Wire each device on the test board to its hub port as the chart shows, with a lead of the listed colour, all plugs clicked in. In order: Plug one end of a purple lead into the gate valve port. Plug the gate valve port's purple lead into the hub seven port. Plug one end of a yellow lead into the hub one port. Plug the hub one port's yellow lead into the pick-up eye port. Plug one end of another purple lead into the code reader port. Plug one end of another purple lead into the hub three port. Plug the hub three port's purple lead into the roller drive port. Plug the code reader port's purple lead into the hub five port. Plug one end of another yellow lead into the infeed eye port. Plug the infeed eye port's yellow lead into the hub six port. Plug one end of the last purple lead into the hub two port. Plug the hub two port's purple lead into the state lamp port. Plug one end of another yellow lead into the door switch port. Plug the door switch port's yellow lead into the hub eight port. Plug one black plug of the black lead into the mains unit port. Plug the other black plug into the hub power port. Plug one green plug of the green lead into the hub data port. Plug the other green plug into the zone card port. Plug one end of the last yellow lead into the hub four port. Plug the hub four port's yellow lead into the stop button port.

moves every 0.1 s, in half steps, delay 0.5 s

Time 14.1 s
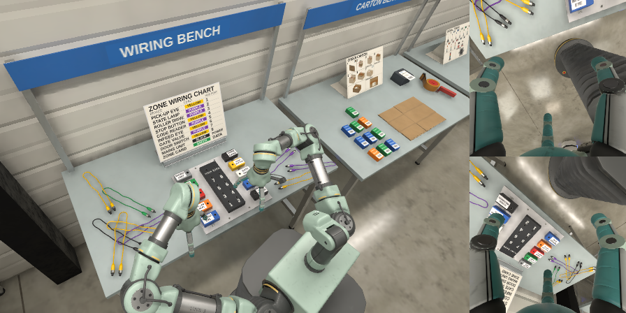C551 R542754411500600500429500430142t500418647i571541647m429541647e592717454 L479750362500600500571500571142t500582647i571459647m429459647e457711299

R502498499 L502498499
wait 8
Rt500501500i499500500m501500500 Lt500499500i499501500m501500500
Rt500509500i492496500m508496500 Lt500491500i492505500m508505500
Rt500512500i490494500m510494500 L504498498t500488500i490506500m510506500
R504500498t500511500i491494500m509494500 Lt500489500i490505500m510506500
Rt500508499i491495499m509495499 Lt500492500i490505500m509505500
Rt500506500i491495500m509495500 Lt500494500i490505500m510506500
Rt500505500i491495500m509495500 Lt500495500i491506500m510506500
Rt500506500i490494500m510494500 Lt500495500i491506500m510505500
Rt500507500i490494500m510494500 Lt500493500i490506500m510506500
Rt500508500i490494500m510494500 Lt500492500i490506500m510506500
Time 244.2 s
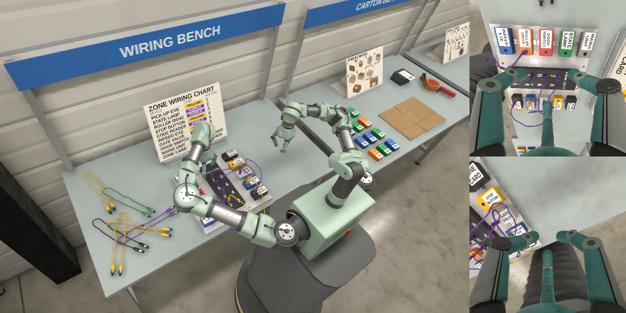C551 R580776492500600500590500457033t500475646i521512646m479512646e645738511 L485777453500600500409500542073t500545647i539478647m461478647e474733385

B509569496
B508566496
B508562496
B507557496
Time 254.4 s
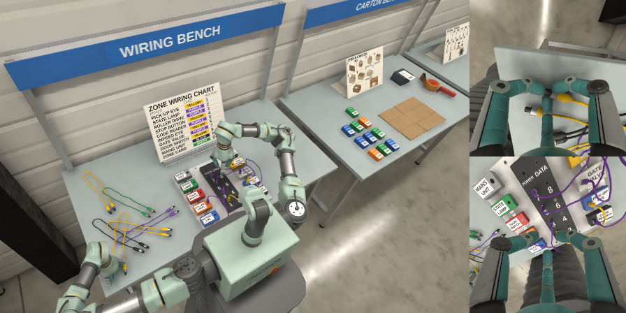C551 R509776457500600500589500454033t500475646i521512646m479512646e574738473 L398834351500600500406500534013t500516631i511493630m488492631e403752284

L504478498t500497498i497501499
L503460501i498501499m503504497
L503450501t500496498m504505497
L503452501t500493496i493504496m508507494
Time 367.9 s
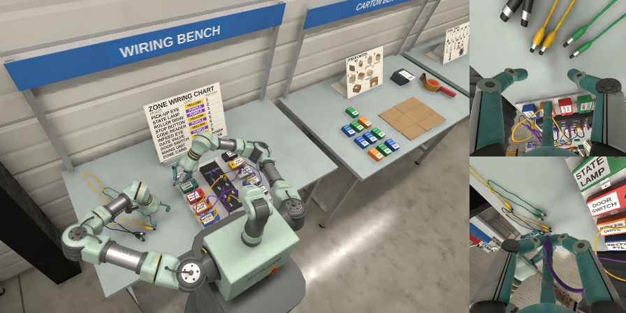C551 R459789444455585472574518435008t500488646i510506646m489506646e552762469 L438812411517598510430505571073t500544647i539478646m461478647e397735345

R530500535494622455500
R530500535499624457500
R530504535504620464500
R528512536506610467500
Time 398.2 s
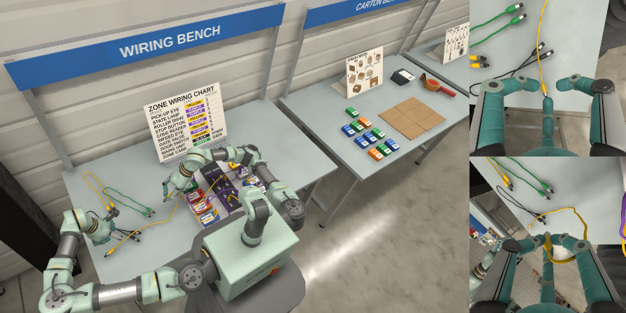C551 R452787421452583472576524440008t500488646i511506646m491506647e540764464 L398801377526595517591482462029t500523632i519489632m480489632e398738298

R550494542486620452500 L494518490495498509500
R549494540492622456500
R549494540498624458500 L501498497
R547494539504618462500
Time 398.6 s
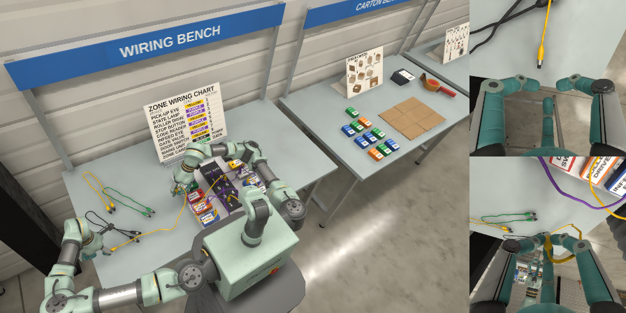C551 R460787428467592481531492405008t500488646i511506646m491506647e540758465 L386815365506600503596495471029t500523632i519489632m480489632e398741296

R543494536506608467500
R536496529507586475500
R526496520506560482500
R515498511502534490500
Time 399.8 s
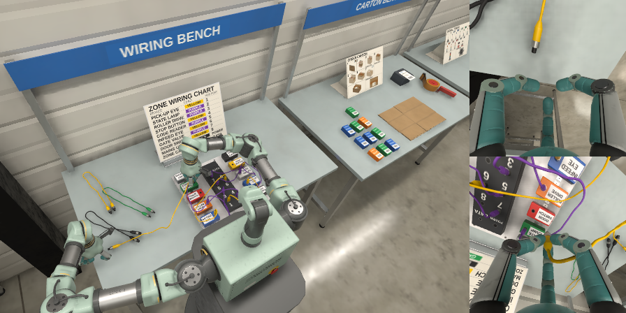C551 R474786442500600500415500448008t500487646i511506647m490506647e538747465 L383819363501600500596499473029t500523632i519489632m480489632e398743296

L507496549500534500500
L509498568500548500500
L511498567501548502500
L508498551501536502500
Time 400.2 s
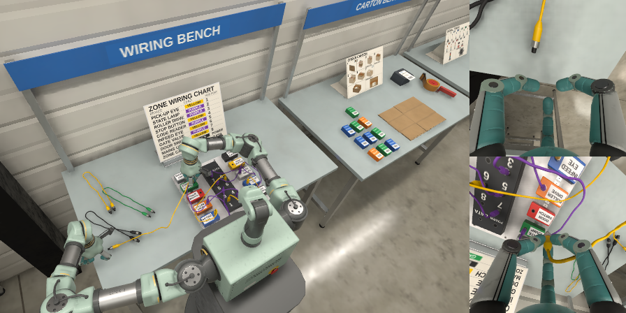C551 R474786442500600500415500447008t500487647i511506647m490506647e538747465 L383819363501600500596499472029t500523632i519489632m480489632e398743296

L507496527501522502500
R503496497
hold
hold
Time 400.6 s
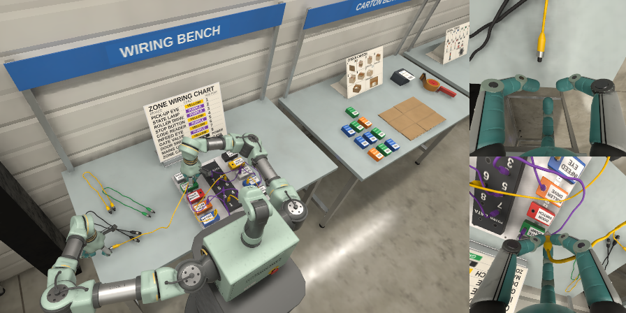C551 R474786442500600500415500447008t500487647i511506647m490506647e538747465 L384819370501600500590499457029t500523632i519489632m480489632e396742302

hold
hold
L504500500
L510506502
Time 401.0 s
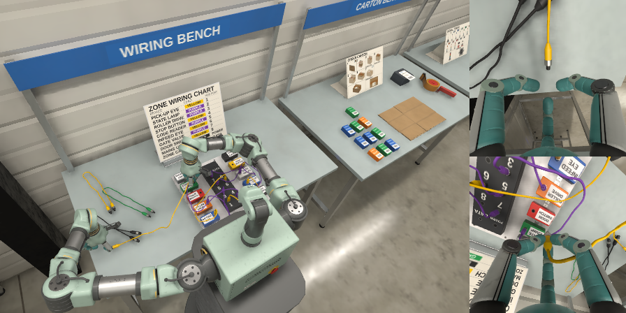C551 R474786442500600500415500447008t500487647i511506647m490506647e538746465 L385819375500600500584500446029t500523632i519489632m480489632e395740308

L520520507
L529536512
L531550511
L526558511
L518556506
L510548502
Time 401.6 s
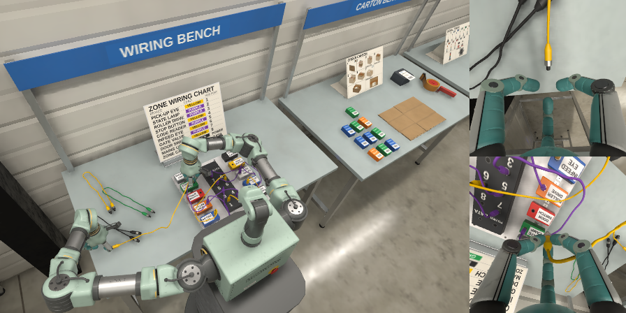C551 R474786442500600500415500447008t500487647i511506647m490506647e538746465 L385819376500600500584500445029t500523632i519489632m480489632e395741308

L506536500502498499500
L504526500
hold
L504506498500500500500
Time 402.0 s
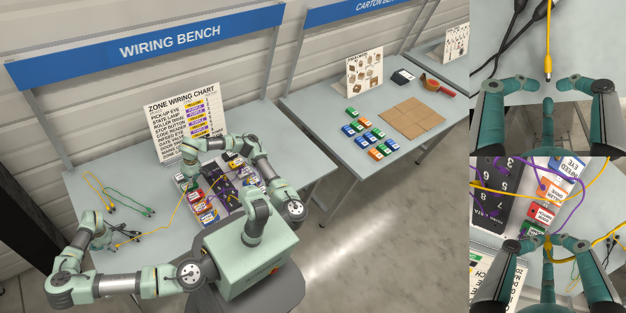C551 R474786442500600500415500447008t500487647i511506647m490506647e538746465 L389827377500600500584500445029t500523632i519489632m480489632e394744312

hold
Lt500496500i497502500m503501500
Lt500495500m504502500
Li496502500
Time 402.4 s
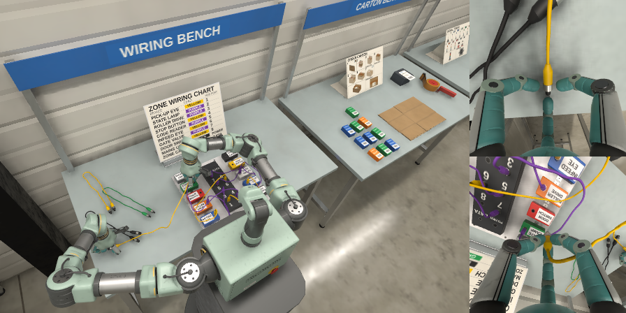C551 R474786442500600500415500447008t500487647i511506647m490506647e538746465 L389833378500600500584500446029t500523632i519489632m480489632e394746313

Lt500496500i496502500m504502500
Lt500501500i499501500m501501500
Lt500497498i495503497m506503497
Lt500493496i490506493m511506493
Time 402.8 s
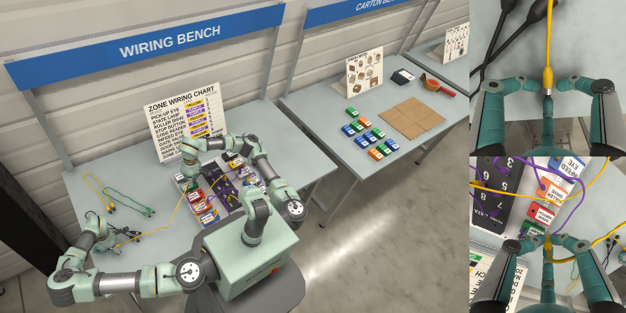C551 R474786442500600500415500447008t500487647i511506647m490506647e538746465 L390834378501600500584500446026t500521632i518489632m481489632e394746313

Lt500490494i487508490m513508490
Lt500492496i490506494m508505495
Li491507494m506503497
Li492507495m505503498
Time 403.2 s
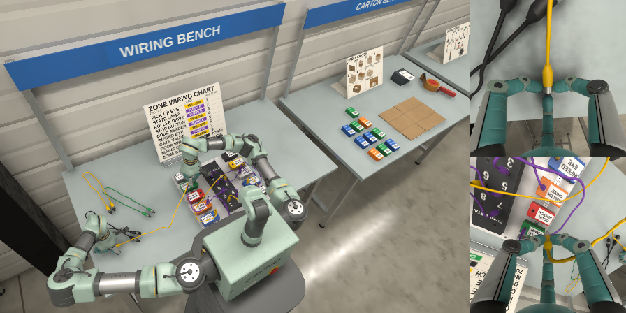C551 R474786442500600500415500447008t500487647i511506647m490506647e538746465 L390834378501600500584500446019t500518632i515491632m485491632e394746313

Lt500494497i493506495m504502498
Lt500495498i495506496m503502499
L503492501t500497498i496505497m501501500
L503486501i498504497m500500501
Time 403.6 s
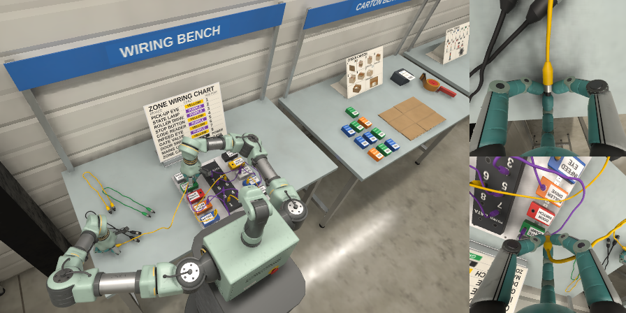C551 R474786442500600500415500447008t500487647i511506647m490506647e538746465 L390834378501600500584500446012t500516631i512492631m490494629e394746313

L503468501t500498498i499504498m499499500
L502454499t500497498i498504497m500500499
L504448498t500494496i493507494m505503496
L504454498m506503496
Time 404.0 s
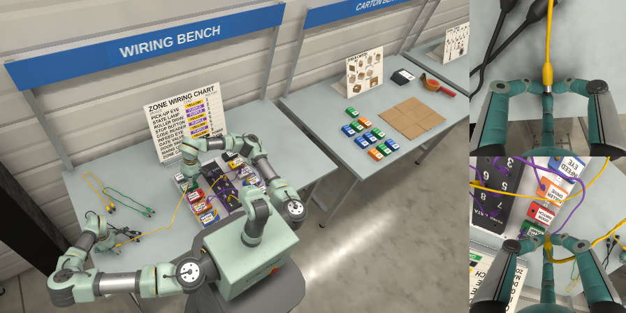C551 R474786442500600500415500447008t500487647i511506647m490506647e538746465 L390834378501600500584500446013t500516632i512492632m489494631e394746313

L504468498t500493496m505503497
Lt500492496i492508494
Li491508493
Lm505503498
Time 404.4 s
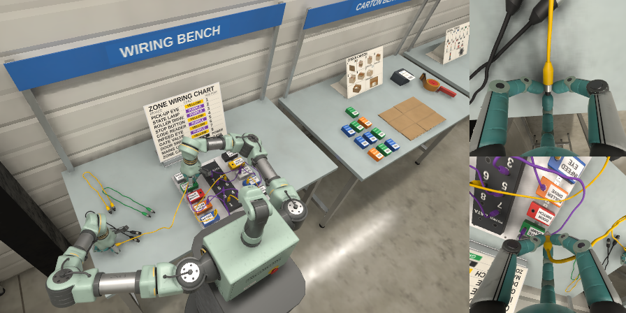C551 R474786442500600500415500447008t500487647i511506647m490506647e538746465 L389831378500600500584500446014t500516632i513492632m488493631e394745312

Lt500492495i491509493
Li491509492
R504498500 L504496498i490510492m506504497
R510502504 L508490503501500497500t500491494i490510491
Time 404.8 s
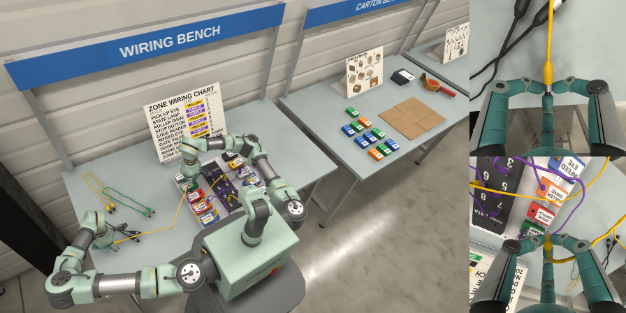C551 R474786442500600500415500447008t500487647i511506647m490506647e538746465 L390826378500600500584500446013t500516632i513492631m490494630e395743311

R520508511 L515480511502500495500
R536524524 L533454527508498488500
R550544538 L552428548513496479500
R553564539 L573404565517496473500
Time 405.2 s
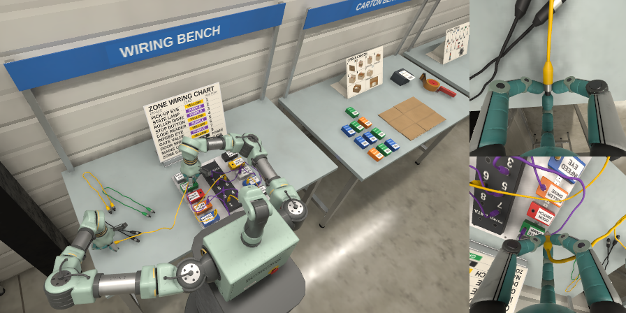C551 R474786442500600500415500447008t500487647i511506647m490506647e538746465 L389826378501600500584500446012t500516632i513492632m490494631e395743311

R546578533 L587394579521494467500
R533582523 L598404589522496465500e498478542
R521580513 L605420597521494463500t500490493i489511490m506504496e497484551
R511564506 L613442605521496461500e497494571
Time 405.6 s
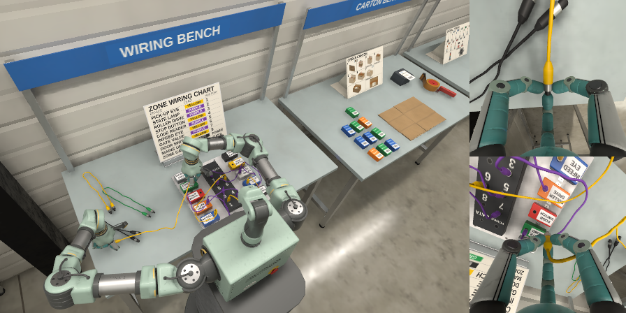C551 R477788444500600500415500447008t500487647i511506647m490506647e543749467 L392822380504600502584498446012t500516632i513492632m490494631e395742311

R505546502 L621458610521494461500e497508577
R504526500 L625468615523496460500e499516581
L627474614523494460500
L622476612521494463500m505503497
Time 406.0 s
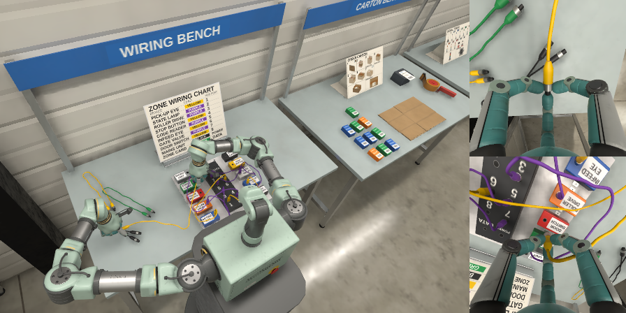C551 R483798449500600500415500447008t500487647i511506647m490506647e549755469 L403809390518598511585491448012t500516632i513492632m490494631e395739314

L614478602518494464500
L589482578515496472500
L562486555511498480500
L536492529
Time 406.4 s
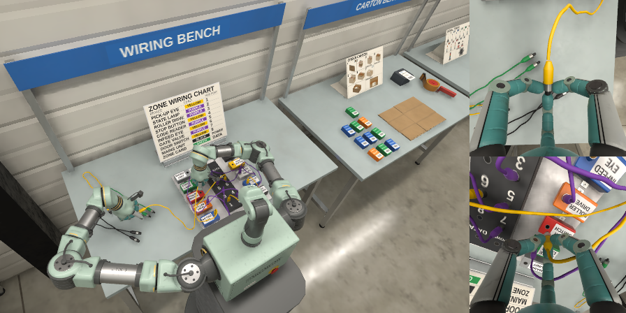C551 R484807450500600500415500447008t500487647i511506647m490506647e551762469 L421802407536591522583480449012t500516632i513492632m490494630e394739324

hold
Li488512489m504503498
hold
hold
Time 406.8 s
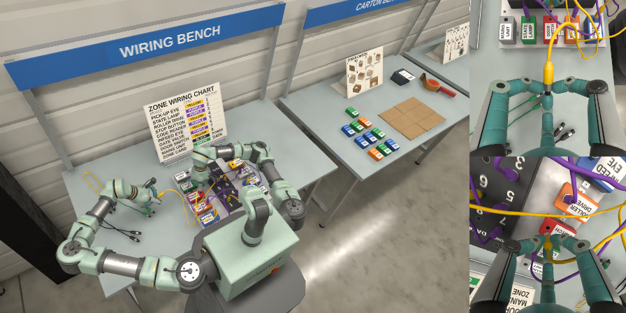C551 R484808450500600500415500447008t500487647i511506647m490506647e551762469 L439798425552579532580469448012t500516632i513492632m490494631e395744338

Li489511489
hold
Lm503503498
hold
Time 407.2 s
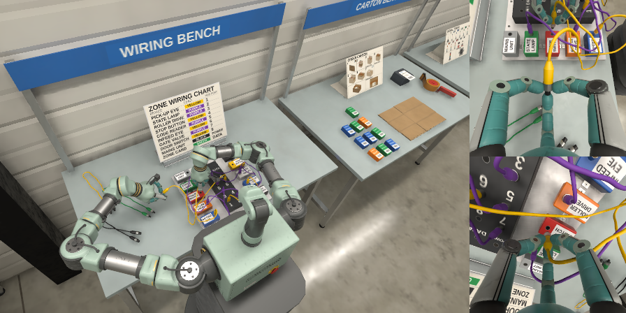C551 R484808450500600500415500447008t500487647i511506647m490506647e551762469 L442797428555577534579467448012t500516632i513492632m490494631e395745339

hold
R504500498
R504502498
R502508499
R502514499499500503500
R502520499 Li489512489m503502499
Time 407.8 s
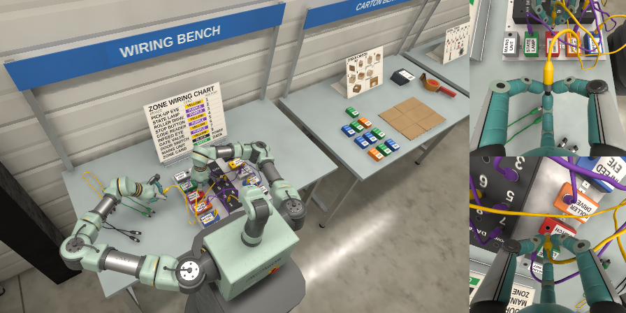C551 R484808450500600500415500447008t500487647i511506647m490506647e551762469 L442797428555576534579467447012t500516632i513492632m490494631e395745339

R504524498497500503500
R504524500
R504524500
R504524498
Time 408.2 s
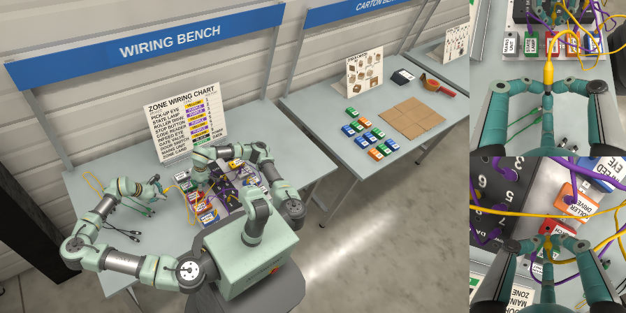C551 R484809450500600500415500447008t500487647i511506647m490506647e551762469 L442797428555576534579467447012t500516632i513492632m490494631e395745339

R502522499
R502522499 Li490512489m502502499
R502522499t500514493i483490490m518489489
R504524498t500515492i481489488m520488487
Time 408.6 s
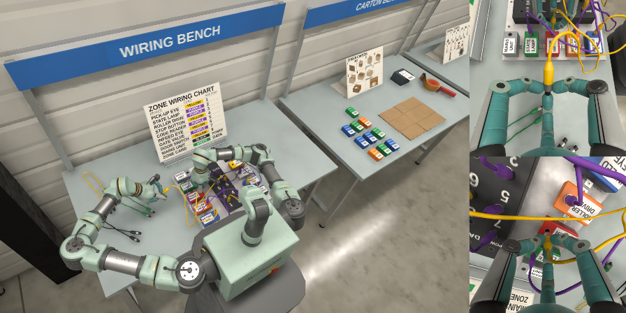C551 R484813450499600499415498447008t500487647i511506647m490506647e552766468 L442797428555576534579467447012t500516632i513493632m490494631e395745339

R504524498t500517491i480488486m522487485
R504524498t500517490i479487485m523486484
hold
hold
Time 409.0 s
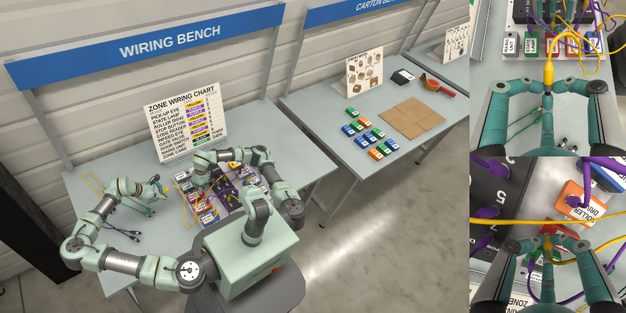C551 R484816450498600499415498447008t500487647i511506647m490506647e552768468 L442797428555576534579468447012t500516632i513493632m490494631e395745339

hold
hold
hold
R504510498
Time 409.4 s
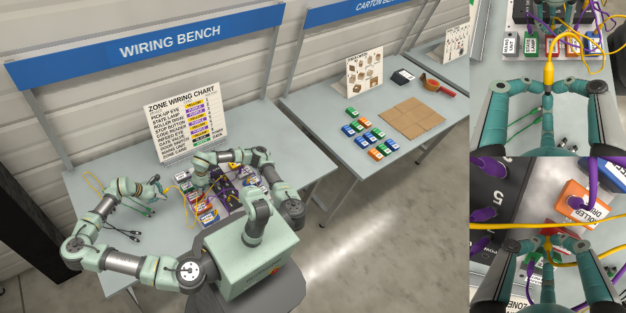C551 R484818450498600499415498447008t500488646i511506646m491506647e553769468 L442797428555576534579468447012t500516632i513493632m490494631e395745339

R504504498
R504498498
R502494499
R502490499 L502496499
hold
Rt500515492i482490488m519488487
Rt500517491i480488486m521487485
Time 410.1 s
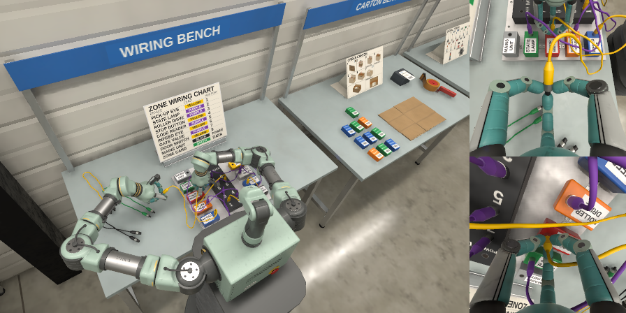C551 R484817450498600499415498447008t500487646i511506646m491506646e553769468 L442797428555576534579467447012t500516632i513493632m490494631e395745339

Ri479488485m522487484
hold
Rt500518490
hold
hold
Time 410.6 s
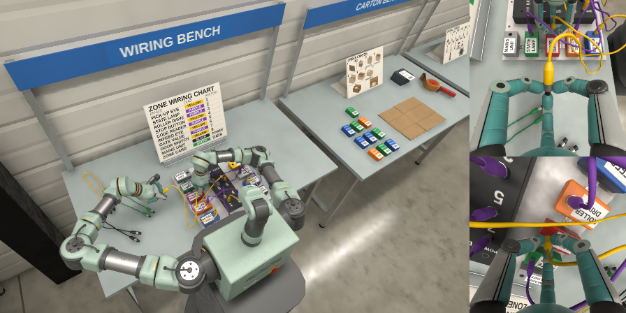C551 R484817450499600498415498447008t500487646i511506646m491506647e552769468 L442797428555576534579467447012t500516632i513493632m490494631e395745339

Rt500516491i481489487m520488486
Rt500506496i491495494m509494493
R504492498t500496499i503502499m496502498
Rt500492500i507504500m491505500
Rt500492501i508505501m491505501
Lm501502500
Rt500499500i502502500m497501500
hold
Ri499500500
Lt500492495i491510492m501501500
